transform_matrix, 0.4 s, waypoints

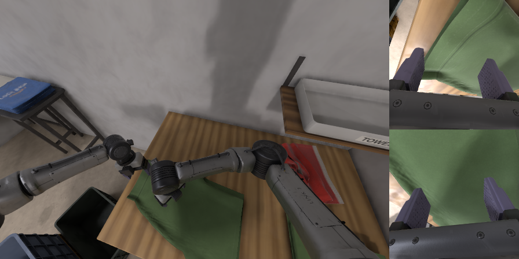R 377 44 103, 0 0 -100, 58 -81 0, 80. L 495 182 67, -20 -16 -97, -6 -98 17, 80. Base. Camera 233 -14 666, 59 -11 -80, -19 -98 0
right matrix: 0.811 0.584 0.005 0.377 0.584 -0.811 -0.001 0.044 0.003 0.004 -1.000 0.103; gripper: 0.080
left matrix: 0.977 -0.062 -0.202 0.495 -0.095 -0.983 -0.157 0.182 -0.189 0.172 -0.967 0.067; gripper: 0.080
base: 0.000 0.000 0.000

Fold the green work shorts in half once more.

right matrix: 0.811 0.584 0.004 0.377 0.584 -0.811 -0.001 0.044 0.003 0.003 -1.000 0.102
left matrix: 0.896 -0.413 -0.162 0.536 -0.424 -0.905 -0.041 0.151 -0.130 0.106 -0.986 0.092
